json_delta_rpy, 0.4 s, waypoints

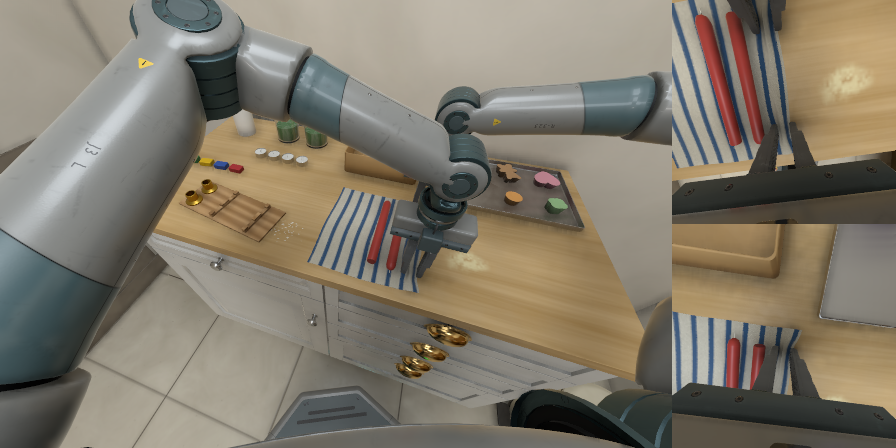R 542 -269 152, 0 0 -100, -42 -91 0, 22. L 386 -200 152, 0 0 -100, -42 -91 0, 21. Base. Head -6 49. Camera 132 -10 608, 65 -7 -75, -10 -99 0

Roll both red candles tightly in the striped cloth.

{"right": {"position": {"x": 0.4, "y": 1.3, "z": -1.2}, "rotation": {"roll": 0.1, "pitch": 0.0, "yaw": -0.2}, "grip": 0.05}, "left": {"position": {"x": 1.9, "y": 3.1, "z": -0.9}, "rotation": {"roll": 0.3, "pitch": -0.1, "yaw": 0.1}, "grip": 0.05}, "base": {"forward": 0.2, "left": 0.3, "turn_left": 0.0}}
